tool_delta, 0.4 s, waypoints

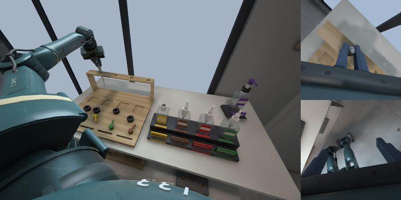R 468 187 -69, 0 100 0, 51 0 -86, 110. L -328 302 706, -12 87 48, 97 -1 25, 14. Base. Head 39 40. Camera 1337, 0 65 76, 100 0 0

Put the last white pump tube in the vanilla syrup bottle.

R500500500 L552508393500500501486
